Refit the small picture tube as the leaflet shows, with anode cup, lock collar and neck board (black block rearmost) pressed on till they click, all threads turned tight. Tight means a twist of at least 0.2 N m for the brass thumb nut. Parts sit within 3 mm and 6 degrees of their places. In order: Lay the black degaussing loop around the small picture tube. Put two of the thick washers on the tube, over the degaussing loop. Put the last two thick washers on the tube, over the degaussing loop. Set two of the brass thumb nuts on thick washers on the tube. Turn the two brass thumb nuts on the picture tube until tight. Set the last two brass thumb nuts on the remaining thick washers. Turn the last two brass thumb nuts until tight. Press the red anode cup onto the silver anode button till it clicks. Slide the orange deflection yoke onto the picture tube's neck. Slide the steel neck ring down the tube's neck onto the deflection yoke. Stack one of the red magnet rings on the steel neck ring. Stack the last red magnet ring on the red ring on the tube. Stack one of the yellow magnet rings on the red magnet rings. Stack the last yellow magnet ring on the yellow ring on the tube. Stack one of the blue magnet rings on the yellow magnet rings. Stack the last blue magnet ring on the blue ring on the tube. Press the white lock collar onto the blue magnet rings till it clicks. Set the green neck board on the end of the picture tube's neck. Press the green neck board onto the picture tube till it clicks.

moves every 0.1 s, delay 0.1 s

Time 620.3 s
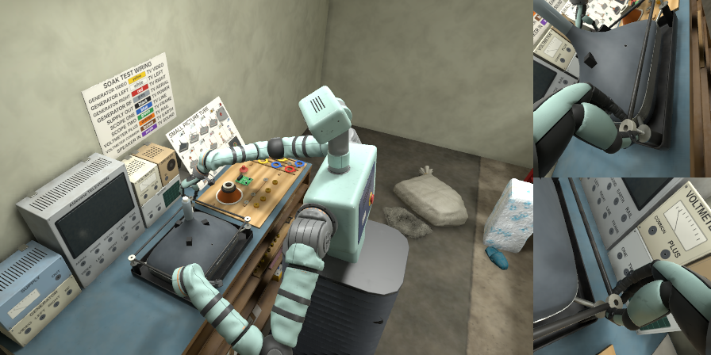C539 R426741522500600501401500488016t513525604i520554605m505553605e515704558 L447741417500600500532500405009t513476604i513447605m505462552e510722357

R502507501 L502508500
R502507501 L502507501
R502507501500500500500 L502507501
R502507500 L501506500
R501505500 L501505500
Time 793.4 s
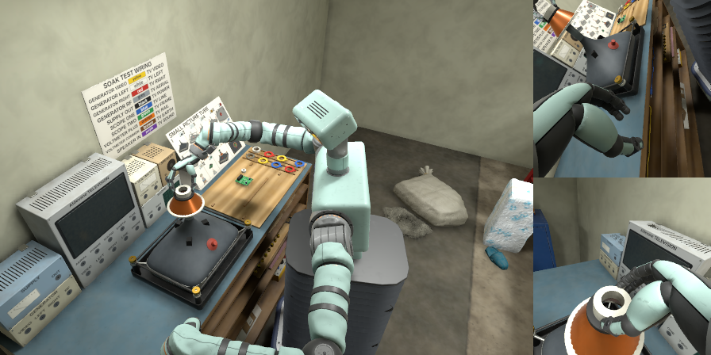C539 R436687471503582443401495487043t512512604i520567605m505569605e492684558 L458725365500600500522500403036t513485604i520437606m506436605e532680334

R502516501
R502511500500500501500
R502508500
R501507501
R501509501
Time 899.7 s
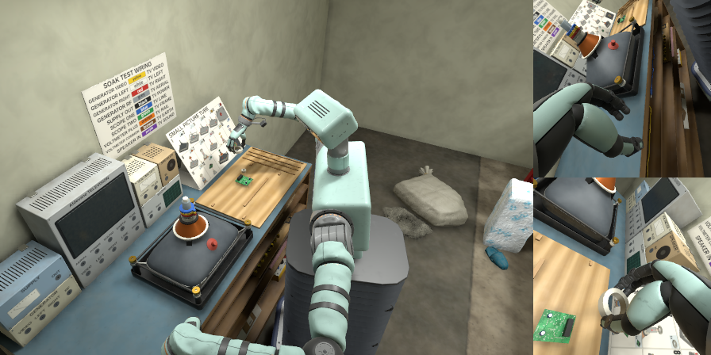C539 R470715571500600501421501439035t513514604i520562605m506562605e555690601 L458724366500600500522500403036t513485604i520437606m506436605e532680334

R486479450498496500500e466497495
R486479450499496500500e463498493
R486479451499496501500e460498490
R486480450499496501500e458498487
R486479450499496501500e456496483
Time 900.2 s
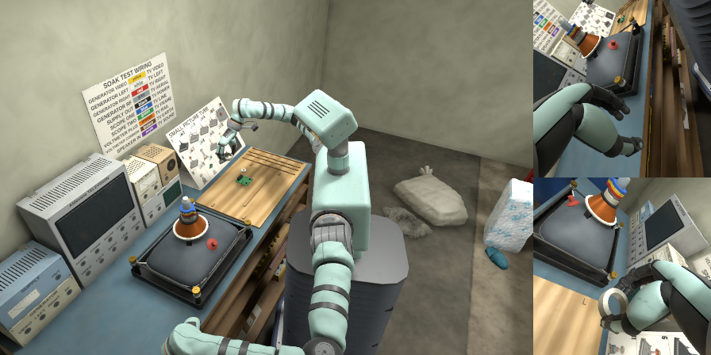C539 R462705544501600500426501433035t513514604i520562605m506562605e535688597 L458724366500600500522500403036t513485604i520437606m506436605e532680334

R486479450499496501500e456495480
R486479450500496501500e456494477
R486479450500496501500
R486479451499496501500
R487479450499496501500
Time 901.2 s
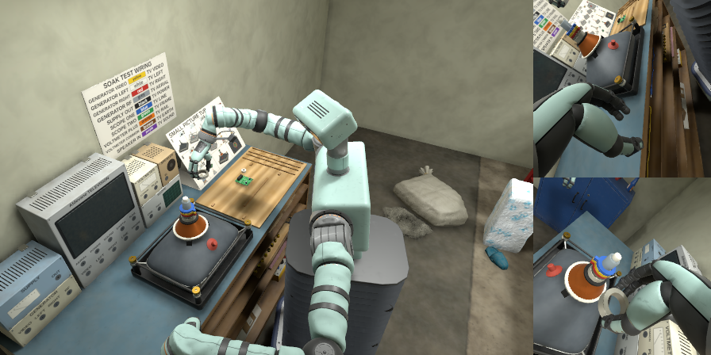C539 R445685489501600500436501424035t513514604i520562605m506562605e493675563 L458725365501600500522500403036t513485604i520437606m506436605e532680334

R480493451500498501500
R482498457
R487503468
R492503482
R497501493
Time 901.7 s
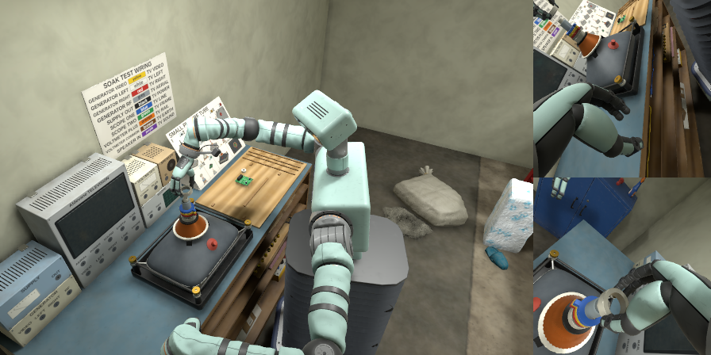C539 R436685469501600501437501422035t513514604i520562605m506562605e486672544 L458725365501600500522500403036t513485604i520437606m506436605e532680334

hold
hold
R501498501499500501500
hold
hold
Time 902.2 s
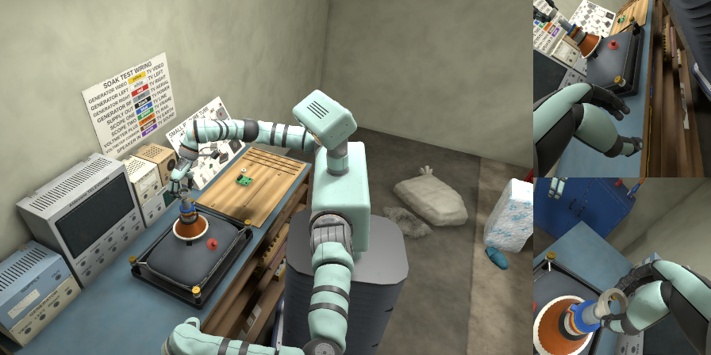C539 R436686469499600500437499422035t513514604i520562605m506562605e486673543 L458725365500600500522500403036t513485604i520437606m506436605e532680334

hold
hold
R502498502
hold
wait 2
R502507501
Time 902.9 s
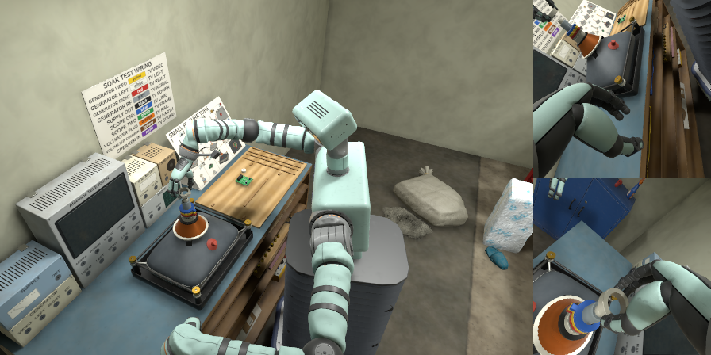C539 R436685469499600500437499422035t513514604i520562605m506562605e486673544 L458725365500600500522500403036t513485604i520437606m506436605e532680334

R503514501
R502514502
R501512502
R502511501
R502510500
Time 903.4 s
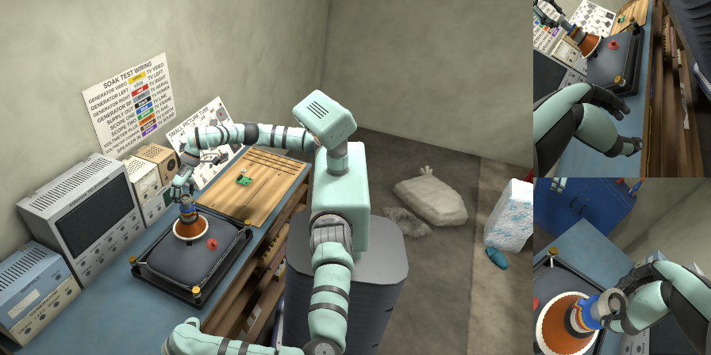C539 R436693469499600500437499422035t513514604i520562605m506562605e487678545 L458725365500600500522500403036t513485604i520437606m506436605e532680334

R502509501
R501509501
R501508501
R501507501
R501508501
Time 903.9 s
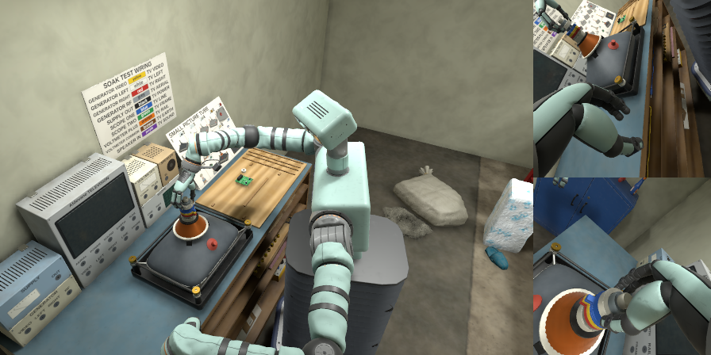C539 R436699469499600500437499422035t513514604i520562605m506562605e487682546 L458725365500600500522500403036t513485604i520437606m506436605e532680334

R502508501e501510498
R502509501
R501512501t502533489
R501512501
R501510501
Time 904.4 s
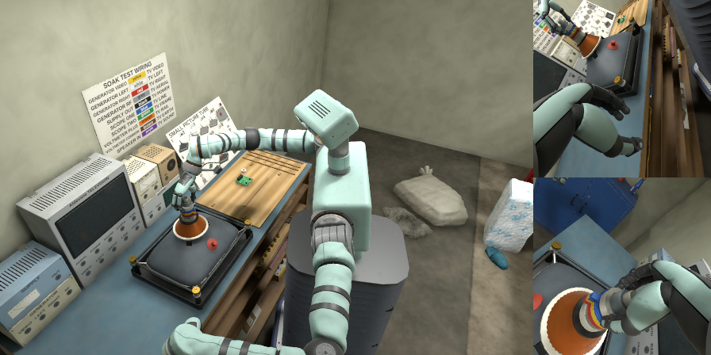C539 R436700469499600499437498422035t513514604i520561605m505562605e487684546 L458724365500600500522500403036t513485604i520437606m506436605e532680334

R501506502
R501501502
R501498502
R501495502
R501495502
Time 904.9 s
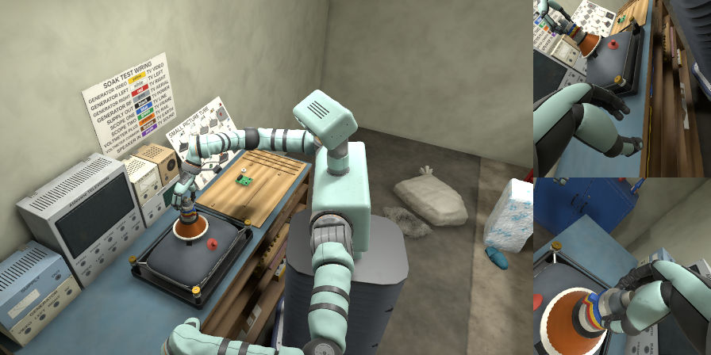C539 R436700469499600500437499422035t513514604i520561605m506562605e487683546 L458725365501600500522500403036t513485604i520437606m506436605e532680334

R502495501
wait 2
Rt501518496i499491498m500491497
Rt499500500i500499500m500499500
Rt500499500i500501500m500501500
Rt500499500i500502500m500502500
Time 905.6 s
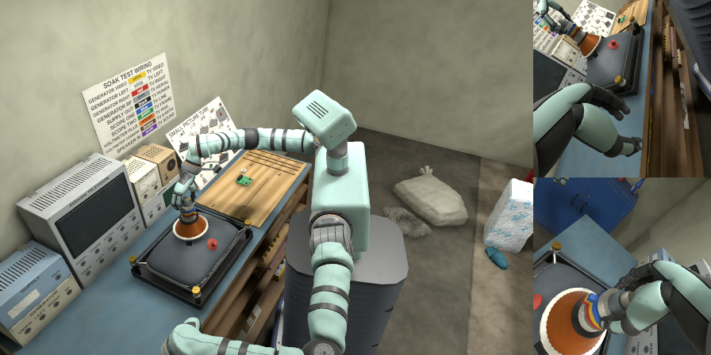C539 R436699469499600500437499422039t513512605i521563605m506564605e487683546 L458725365500600500522500403036t513485604i520437606m506436605e532680334

Rt500499500i500502500m500502500
Rt500498500i500502500m500502500
Rt500493500i500508500m500508500
Ri500509500m500509500
R501499501t500496500i499506500m500506500
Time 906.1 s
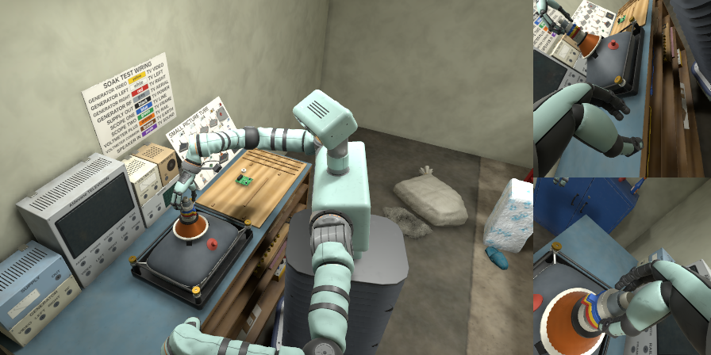C539 R436699469499600500437499422051t513507605i521570605m506571606e487682546 L458725365500600500522500403036t513485604i520437606m506436605e532680334

hold
R501494501
R501485501
R503475504
R506469509
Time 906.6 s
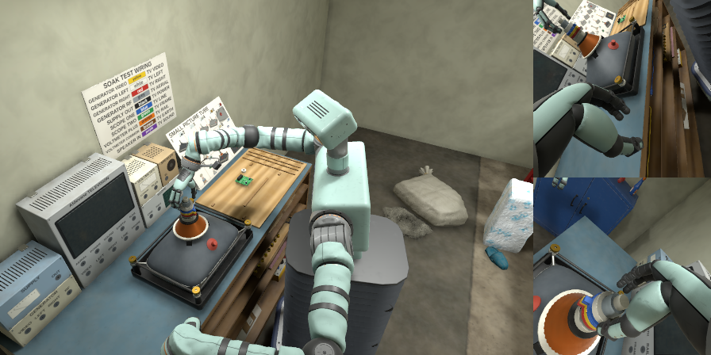C539 R436693470499600500437499422055t513505605i520572605m506573606e487678545 L458725365500600500522500403036t513485604i520437606m506436605e532680334

R510472518
R515483528
R516492530
R513496525
R509498515
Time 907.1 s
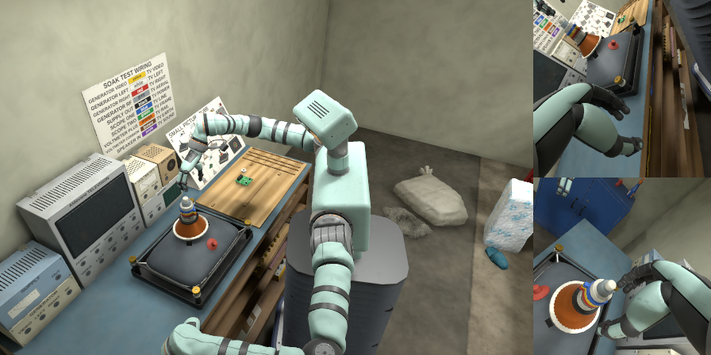C539 R443685482499600499437499422055t513505605i520572605m506573606e491674557 L458724366500600500522500403036t513485604i520437606m506436605e532680334

hold
hold
R501498501
hold
Ri500501500m500499500
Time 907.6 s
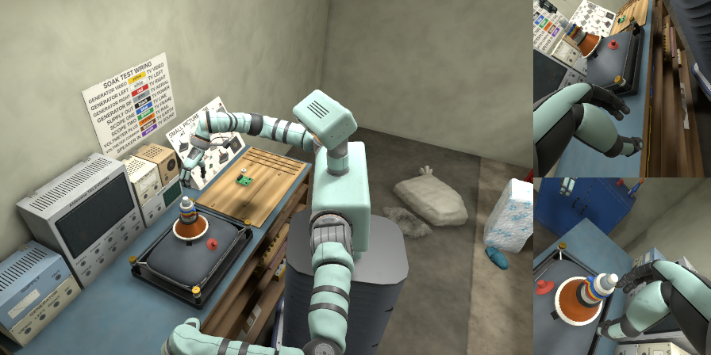C539 R443685483499600500437499422055t513505605i520572605m506573606e491674558 L458725365500600500522500403036t513485604i520437606m506436605e532680334

Rt500497500i499505500m499489497
Rt499491500i496511500m498471482
Rt500486499i495514499m499466467
Rt500487498i494512498m501475465
hold
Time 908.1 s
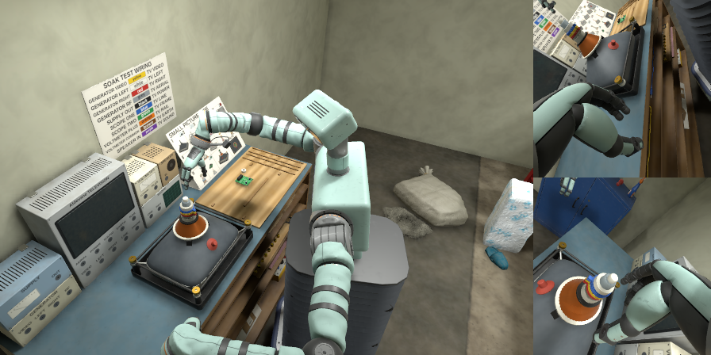C539 R443685483499600500437499422055t513495604i516585605m504542582e491674558 L458725365500600500522500403036t513485604i520437606m506436605e532680334

Rt500496499i498502499m501497489
Rm500499495
Rm500500496
Rt500504501i500496501
R504503509t500512502i500489502
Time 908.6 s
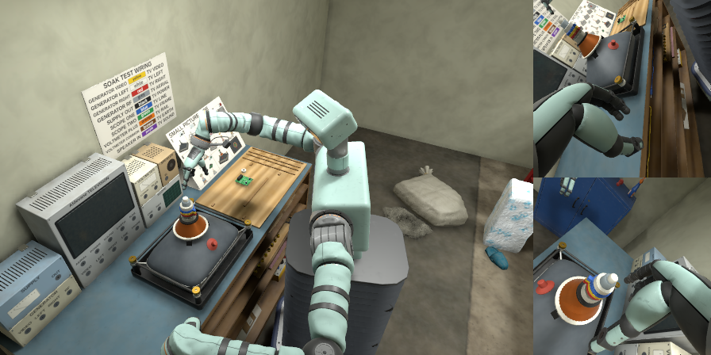C539 R443685483499600500437499422060t513490603i513588604m505536563e491674558 L458725365500600500522500403036t513485604i520437606m506436605e532680334

R507509520500499500500t500517501i500484501
R510515531500498500500t500514501i500486501e513519523
R512520539500498500500t500511500i500489500
R513523543500498500500m500500499
R514523544500497499500t500502500i500501500
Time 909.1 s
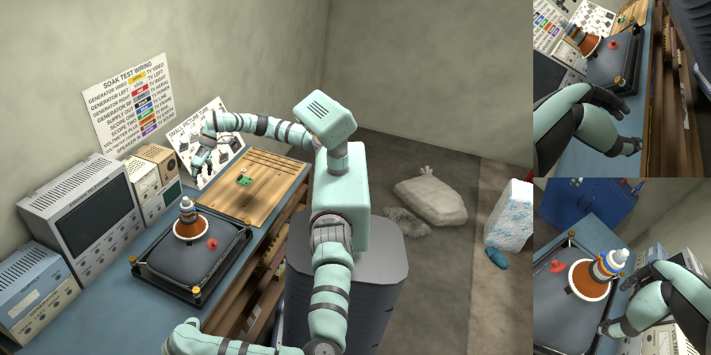C539 R447693498499600499439499421033t513507605i513570606m505536563e497681569 L458725365500600500522500403036t513485604i520437606m506436605e532680334

R514524544500497499500t500502500i500498500
R514524544500497499500t501515498i501485498m500500498
R514524545501498499500t500502500i500498500m500501500e532519523
R514524545501498500500m500500501
R513524545501497500500
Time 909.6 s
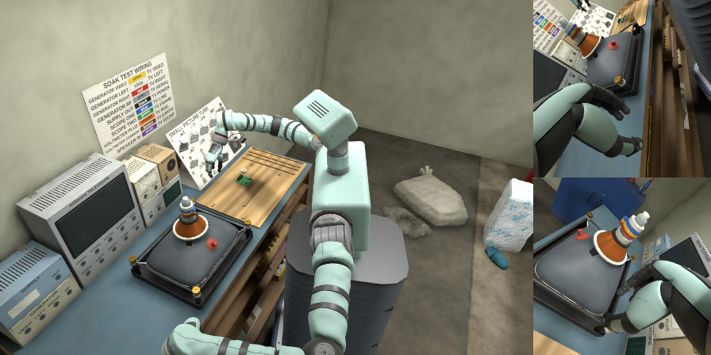C539 R455708524499600499443499418024t513514604i513565605m505537562e518694587 L458724365500600500522500403036t513485604i520437606m506436605e532680334

R514524544
R514524544500498499500
R513523544500497499500
R513523544501497500500e528511509
R514524544501498500500e527511507
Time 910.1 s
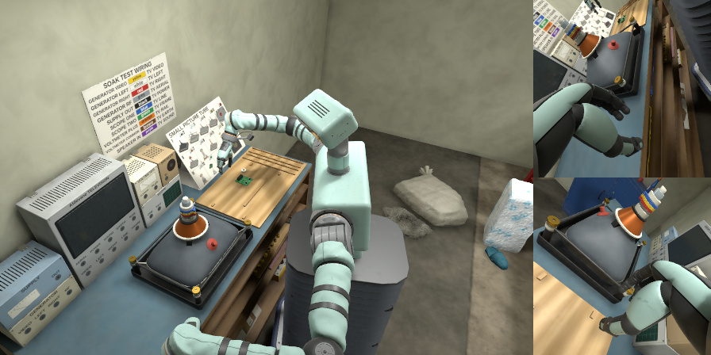C539 R462722548499600499447499415028t513511605i513568606m505536563e537700595 L458724365500600500522500403036t513485604i520437606m506436605e532680334

R514524544501498499500e525508505
R513523544501497500500
R513524543501497500500
R513526542
R512531537501498499500
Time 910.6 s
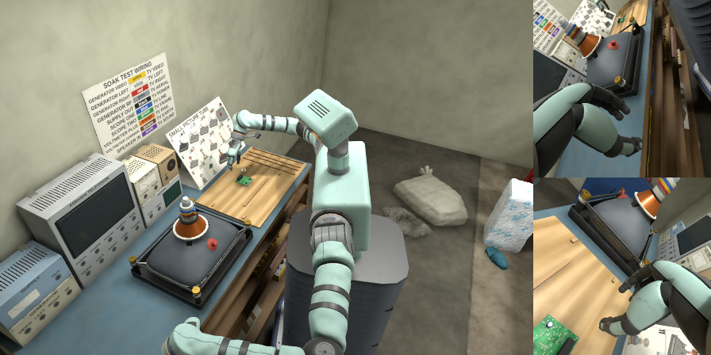C539 R469736572499600499451499413028t513511605i513568606m505536563e550704597 L458724366500600500522500403036t513485604i520437606m506436605e532680334

R509537529
R506536518501499500500
R503529507
R501517502
R501506500
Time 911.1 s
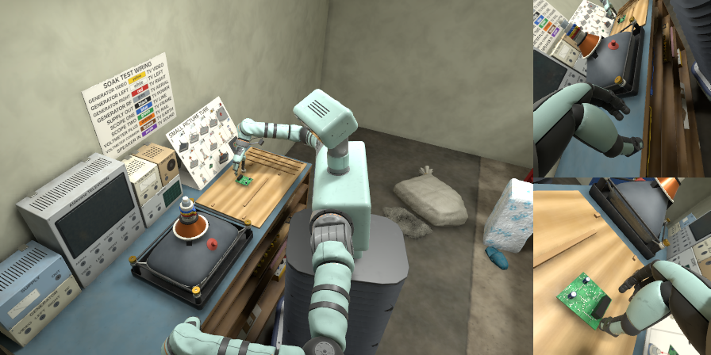C539 R472752581500600500453500412028t513511605i513568606m505536563e552711595 L458724366500600500522500403036t513485604i520437606m506436605e532680334

hold
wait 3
R500499500
R500499499
R500499499
hold
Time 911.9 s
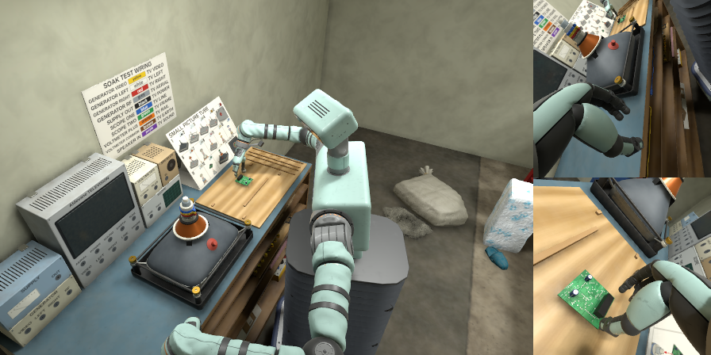C539 R472753580500600500453500412028t513511605i513568606m505536563e552711594 L458724366500600500522500403036t513485604i520437606m506436605e532680334

hold
R501505499
R502511498
R502513498
R501512499
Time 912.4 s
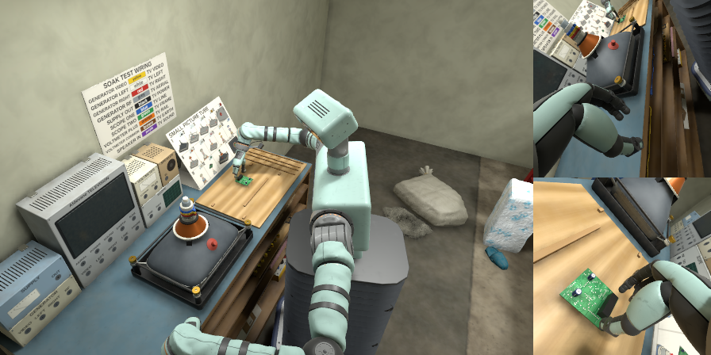C539 R472756580500600500453500412028t513511605i513568606m505536563e552713594 L458724366500600500522500403036t513485604i520437606m506436605e532680334

hold
R501501500
hold
hold
Rt500503500i500497500
Rt500505500i500495500
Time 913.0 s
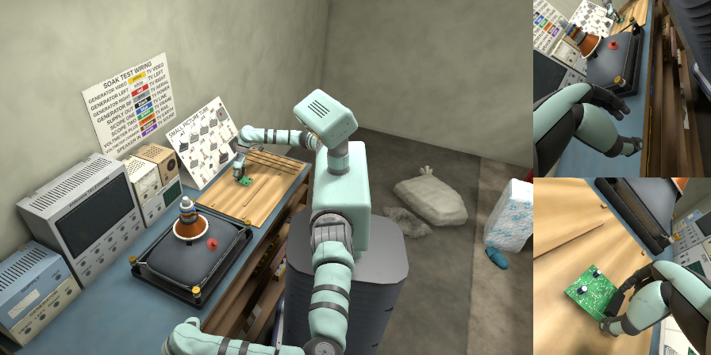C539 R472759579500600500453500412028t513512605i513568606m505536563e552715593 L458724366500600500522500403036t513485604i520437606m506436605e532680334

Rt500505500i500495500
Rt500505500i500494500
Rt500505499i500494499m500500499
Rt501511498i501488498m500500497
R501496500t501516496i502483496
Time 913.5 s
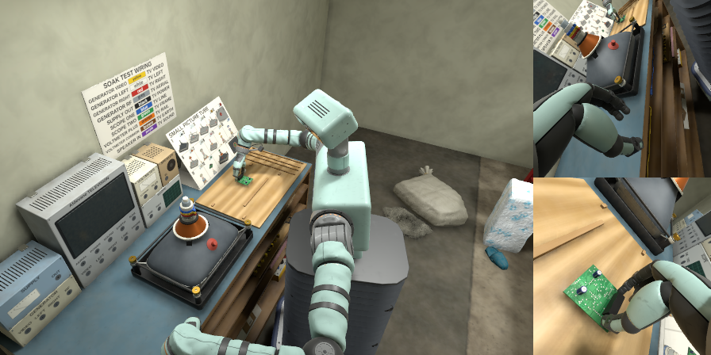C539 R472759579500600500453500412022t513515605i512564606m505536562e552715593 L458724366500600500522500403036t513485604i520437606m506436605e532680334

R501484500m500500497
R500470499t501517496i502482495m500500497e499489506
R498457492t501516497i502484496
R496451484m500500497
R492454474
